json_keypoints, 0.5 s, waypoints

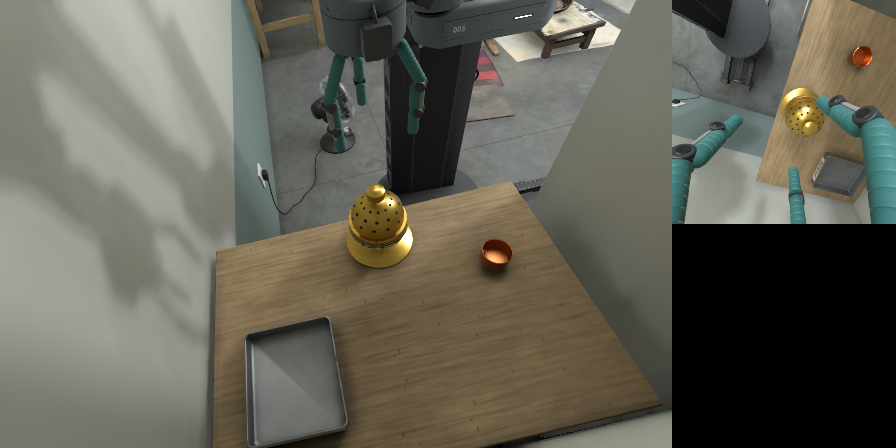R 428 -251 237, 0 0 -100, 43 90 0, 114. Base. Camera 871 -307 597, -59 -5 -81, 11 98 -14
{"arm": {"points": [428.2, -251.5, 357.2, 399.5, -311.7, 237.0, 456.9, -190.6, 237.4]}, "base": [0.0, 0.0, 0.000]}

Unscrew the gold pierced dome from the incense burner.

{"arm": {"points": [456.2, -255.6, 352.7, 388.9, -260.2, 232.9, 522.6, -250.8, 232.5]}}
